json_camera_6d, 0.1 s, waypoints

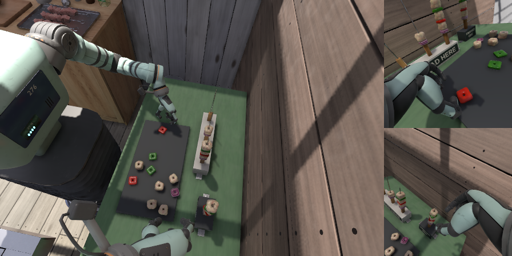R -38 170 336, -6 9 99, 100 2 5, 19, tips 13 17 104, 13 62 105, 5 36 62. L -117 -28 810, -27 79 56, -87 -44 21, 27, tips 13 -12 90, 13 -67 92, 6 -37 62. Base. Camera 751, 6 -50 -86
{"right": {"position": [-0.038, 0.170, 0.336], "rotation": [0.017, -0.995, 0.095, 0.998, 0.022, 0.054], "gripper": 0.019, "thumb": [0.013, 0.017, 0.104], "index": [0.013, 0.062, 0.105], "middle": [0.005, 0.036, 0.062]}, "left": {"position": [-0.117, -0.028, 0.810], "rotation": [-0.408, 0.431, -0.805, -0.873, -0.441, 0.206], "gripper": 0.027, "thumb": [0.013, -0.012, 0.090], "index": [0.013, -0.067, 0.092], "middle": [0.006, -0.037, 0.062]}, "base": [0.000, 0.000, 0.000]}

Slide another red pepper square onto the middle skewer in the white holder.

{"right": {"position": [-0.037, 0.171, 0.335], "rotation": [0.020, -0.995, 0.098, 0.998, 0.025, 0.052], "gripper": 0.019, "thumb": [0.013, 0.017, 0.104], "index": [0.013, 0.061, 0.105], "middle": [0.005, 0.036, 0.061]}, "left": {"position": [-0.119, -0.026, 0.814], "rotation": [-0.408, 0.428, -0.806, -0.872, -0.445, 0.205], "gripper": 0.027, "thumb": [0.013, -0.012, 0.090], "index": [0.013, -0.067, 0.092], "middle": [0.006, -0.037, 0.062]}, "base": [0.000, 0.000, 0.000]}
